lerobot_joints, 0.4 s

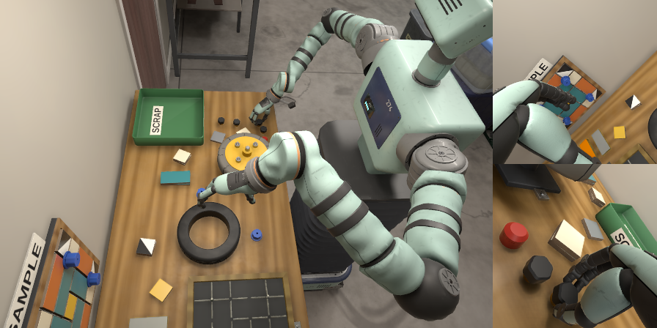R joints 7 73 -55 113 21 -32 63, 313 -323 876, 0 0 -100, 94 34 0, 23, tips 12 21 105, 21 57 105, 5 56 105. L joints 78 79 -51 109 108 -97 79, 487 277 1310, 0 0 -100, -100 0 0, 81, tips 13 10 103, 20 -89 104, 5 -89 105. Torso joints 408. Base. Camera 523 581 1898, -11 -55 -83, -99 7 9
{"right_j1.pos": 6.8, "right_j2.pos": 73.4, "right_j3.pos": -54.7, "right_j4.pos": 113.4, "right_j5.pos": 21.4, "right_j6.pos": -32.3, "right_j7.pos": 63.5, "right_grip.pos": 29, "right_thumb_x.pos": 12.3, "right_thumb_y.pos": 20.8, "right_thumb_z.pos": 104.7, "right_index_x.pos": 20.6, "right_index_y.pos": 56.7, "right_index_z.pos": 105.4, "right_middle_x.pos": 5.3, "right_middle_y.pos": 56.2, "right_middle_z.pos": 105.1, "left_j1.pos": 78.3, "left_j2.pos": 79.2, "left_j3.pos": -51.3, "left_j4.pos": 108.9, "left_j5.pos": 107.7, "left_j6.pos": -97.2, "left_j7.pos": 78.6, "left_grip.pos": 100, "left_thumb_x.pos": 12.7, "left_thumb_y.pos": 10.4, "left_thumb_z.pos": 103.3, "left_index_x.pos": 19.9, "left_index_y.pos": -88.9, "left_index_z.pos": 104.3, "left_middle_x.pos": 5.4, "left_middle_y.pos": -89.5, "left_middle_z.pos": 105.3, "t1.pos": 408.2, "forward.pos": 0.0, "left.pos": 0.0, "turn_left.pos": 0.0}

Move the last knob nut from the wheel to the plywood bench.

{"right_j1.pos": 6.9, "right_j2.pos": 73.4, "right_j3.pos": -54.7, "right_j4.pos": 113.2, "right_j5.pos": 21.3, "right_j6.pos": -31.9, "right_j7.pos": 63.2, "right_grip.pos": 42, "right_thumb_x.pos": 12.2, "right_thumb_y.pos": 14.7, "right_thumb_z.pos": 104.7, "right_index_x.pos": 20.5, "right_index_y.pos": 63.7, "right_index_z.pos": 105.6, "right_middle_x.pos": 5.3, "right_middle_y.pos": 62.6, "right_middle_z.pos": 105.1, "left_j1.pos": 78.3, "left_j2.pos": 79.2, "left_j3.pos": -51.3, "left_j4.pos": 108.9, "left_j5.pos": 107.6, "left_j6.pos": -97.2, "left_j7.pos": 78.6, "left_grip.pos": 100, "left_thumb_x.pos": 12.7, "left_thumb_y.pos": 10.3, "left_thumb_z.pos": 103.3, "left_index_x.pos": 19.9, "left_index_y.pos": -88.9, "left_index_z.pos": 104.3, "left_middle_x.pos": 5.4, "left_middle_y.pos": -89.5, "left_middle_z.pos": 105.3, "t1.pos": 408.1, "forward.pos": -0.1, "left.pos": 0.0, "turn_left.pos": 0.0}
